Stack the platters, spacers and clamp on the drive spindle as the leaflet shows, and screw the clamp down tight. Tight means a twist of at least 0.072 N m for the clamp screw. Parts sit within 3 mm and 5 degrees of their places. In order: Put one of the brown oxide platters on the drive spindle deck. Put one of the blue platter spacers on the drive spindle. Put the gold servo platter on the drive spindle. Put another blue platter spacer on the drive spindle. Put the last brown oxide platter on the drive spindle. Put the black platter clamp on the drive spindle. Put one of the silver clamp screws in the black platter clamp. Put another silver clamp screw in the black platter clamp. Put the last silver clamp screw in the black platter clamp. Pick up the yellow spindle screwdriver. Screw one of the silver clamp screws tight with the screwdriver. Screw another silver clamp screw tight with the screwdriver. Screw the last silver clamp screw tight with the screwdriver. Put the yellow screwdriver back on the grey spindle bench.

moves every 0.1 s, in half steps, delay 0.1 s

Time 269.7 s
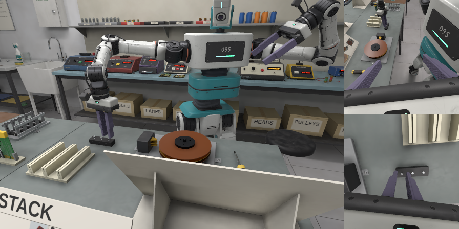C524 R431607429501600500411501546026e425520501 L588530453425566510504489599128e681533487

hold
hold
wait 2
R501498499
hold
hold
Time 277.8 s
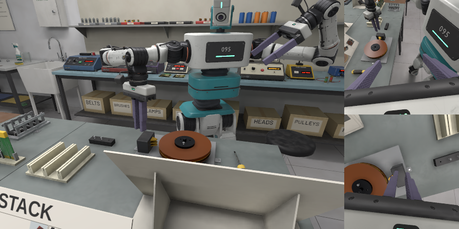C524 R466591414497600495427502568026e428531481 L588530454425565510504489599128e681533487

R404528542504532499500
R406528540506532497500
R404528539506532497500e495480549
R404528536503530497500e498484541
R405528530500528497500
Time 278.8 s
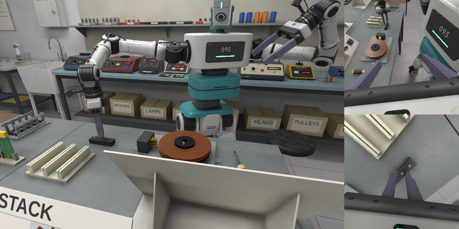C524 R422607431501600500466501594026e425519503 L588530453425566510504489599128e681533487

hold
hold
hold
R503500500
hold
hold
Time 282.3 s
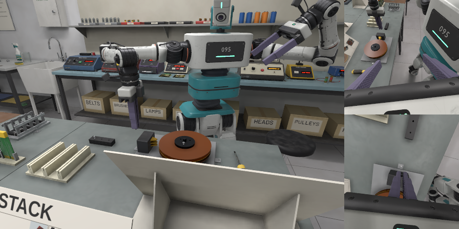C524 R466591420502600500520499598008e427529484 L588530454425566510504489599128e681533487

R601494478500534500500e534534426
R601500478500534500500e543530423
R600504477500536500500e550526422
R597510477501534501500
R587518478500532503500
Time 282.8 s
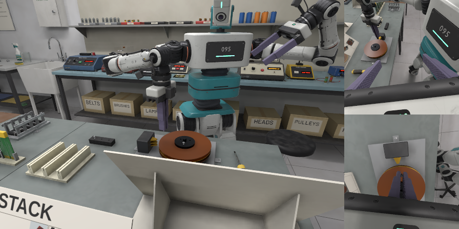C524 R494590414501600500551499586008e438539462 L588530454425566510504489599128e681533487

R558526486499522501500
R530528494499512499500
R510518499
hold
R500500500500500500500
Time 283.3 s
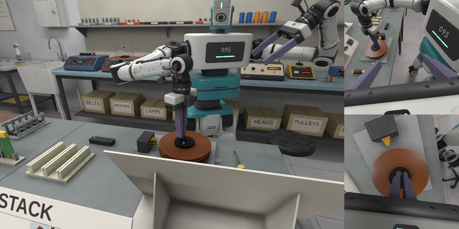C524 R508596410500600500566500575008e448544452 L588530454425566510504489599128e681533487

hold
hold
R499502499
R499504499
R499510499
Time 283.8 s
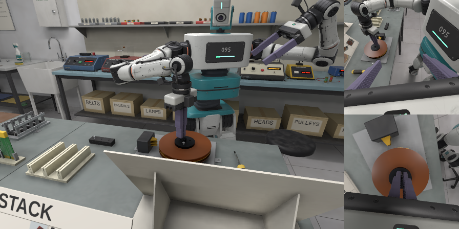C524 R508596410500600500566500575008e448544452 L588530454425566510504489599128e681533487

R500514500
R500514500
R500518500
R499520501
hold
hold
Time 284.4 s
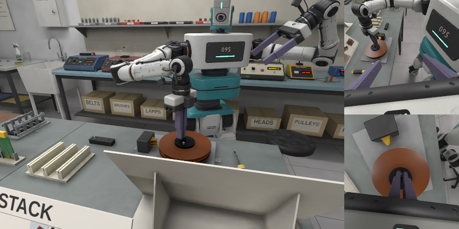C524 R508597410500600499566500575008e447544453 L588530454425566510504489599128e681533487

R500512500
R500506500
R500504500
hold
R501504501
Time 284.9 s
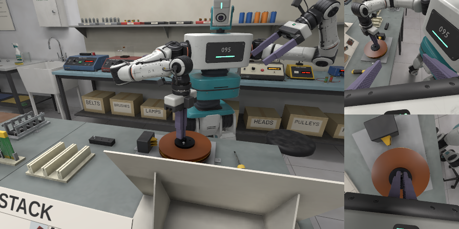C524 R508597410500600500566500575008e448544453 L588530454425566510504489599128e681533487

hold
R500504503
hold
R499504501
hold
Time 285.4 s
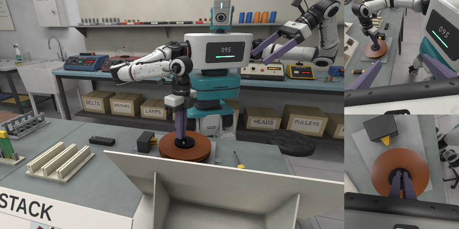C524 R508598410500600500566500575008e447544453 L588530454425566510504489599128e681533487

R499500499
hold
R500500497
R501502499
R501508499
R501514501
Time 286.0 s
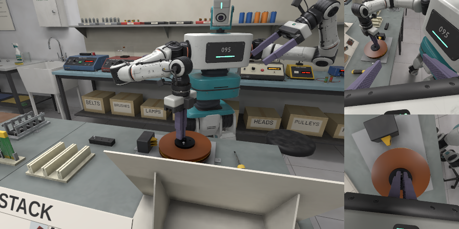C524 R508598410500600500566500575008e448544453 L588530454425566510504489599128e681533487

hold
hold
hold
R500508500
R500504497
R501504499
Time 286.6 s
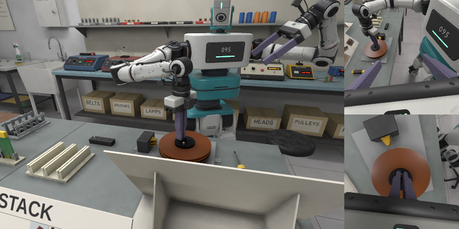C524 R508598410500600500566500575008e447545453 L588530454425566510504489599128e681533487

R503504500
R504504502
R503504503
R501504504
R498504504
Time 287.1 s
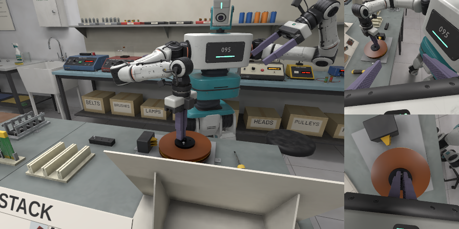C524 R508598410500600500566500575008e448545453 L588530454425566510504489599128e681533487

R497504503
R496500498
R497500497
R499500496
R502500496
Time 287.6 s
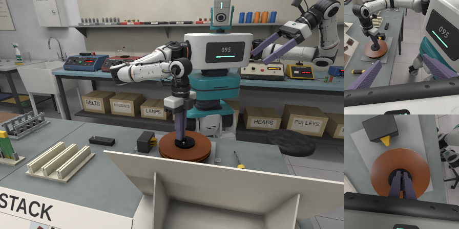C524 R508599410501600500566499575008e447545453 L588530454425566510504489599128e681533487

hold
R501502499
R503504500
R500504500
hold
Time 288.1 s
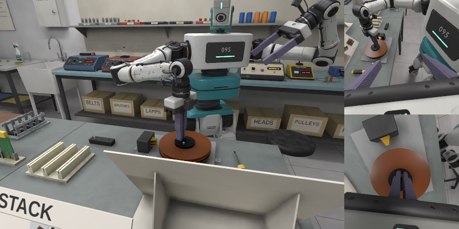C524 R508599410500600500566500575008e447545453 L588530454425566510504489599128e681533487

hold
R501502499500500500515
R501502499500500500508
hold
hold
hold
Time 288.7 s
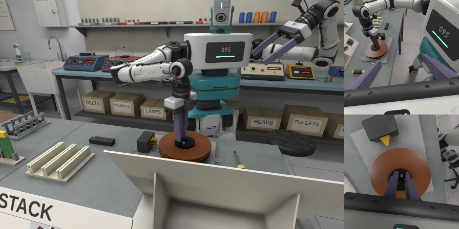C524 R508600410500600500566500575023e448545453 L588530454425566510504489599128e681533487

hold
R499492501
R497476500
R483458502499498501500
R457448508499492501500
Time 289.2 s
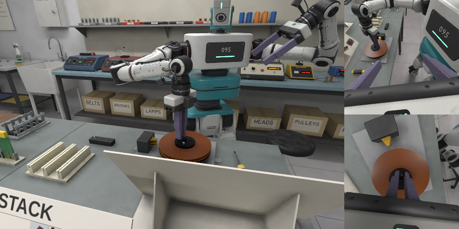C524 R507596410500600500566500575016e447544453 L588530453425566510504489599128e681533487

R430454514499488501500
R412474521499486501500
R405492522499484501500
R403504523499480501500
R402510522500480500510
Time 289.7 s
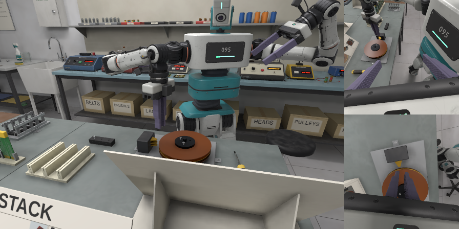C524 R486588415499600498555502583016e436537466 L588530454425566510504489599128e681533487

R403516523500480500500
R405520525500476500500
R407522528500474500500
R407524528501472499500
R409526529503470497500
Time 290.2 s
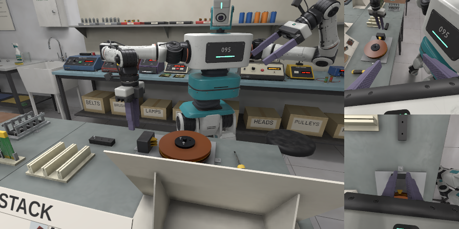C524 R459593422501600498535502594026e426527489 L588530454425565510504489599128e681533487

R409526529501468499500
R407524530501468499500
R406522529501472499500
R405520525501476501500
R405520519501480504500e500496517
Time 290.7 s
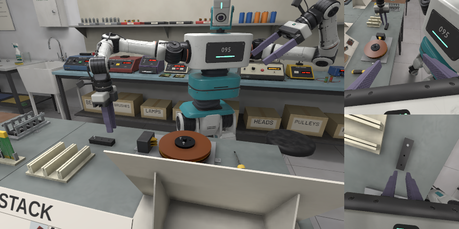C524 R433600430503600500507499600026e425518503 L588530454425566510504489599128e681533487

R406522515500486506500e498504510
R426524510498492504500
R456526506500496503500
R482522501500498503500
hold
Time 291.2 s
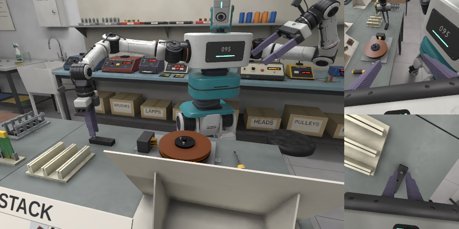C524 R414607433501600501498499600026e425518504 L588530454425566510504489599128e681533487

R499502501
hold
hold
R500506500
R500514500
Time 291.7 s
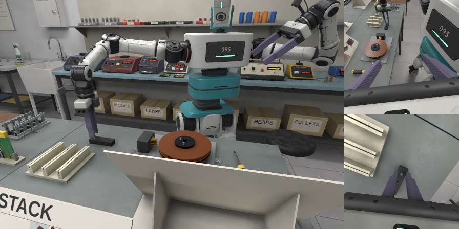C524 R414607433500600500498500600026e425519504 L588530454425566510504489599128e681533487

R501516499
R501514499
R500508500
R500504500
hold
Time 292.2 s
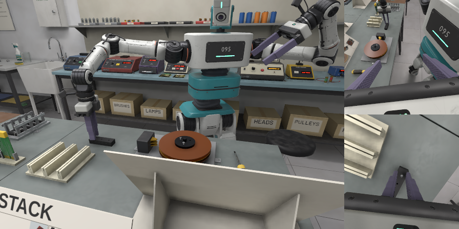C524 R414611433500600500498500600026e425519503 L588530454425566510504489599128e681533487

R500500500500498500474
hold
hold
hold
hold
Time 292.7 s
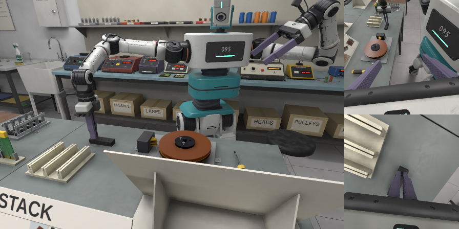C524 R414611433500600500497500600008e425519503 L588530454425566510504489599128e681533487

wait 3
R500480500
R506460500
R533448494501498499500
R564446483501494499500
R587458478503492497500
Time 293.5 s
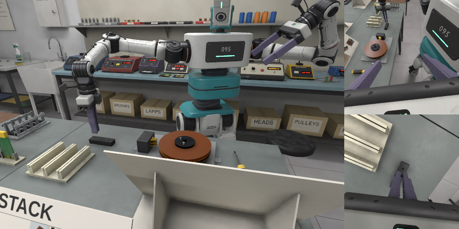C524 R419602432500600500496500600008e425518505 L588530454425566510504489599128e681533487

R600474477502492496500
R605482477500494494500
R608482477499494493500
R608482477499494493500
R607484478499494496500
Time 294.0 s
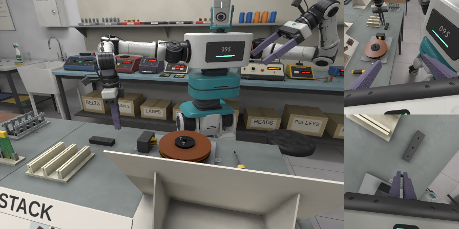C524 R447595426504600500489500599008e425521499 L588530454425566510504489599128e681533487

R607484478499496496500
R607484476497496497500
R607486476497494497500
R607488476499494499500
R605490474499494499500
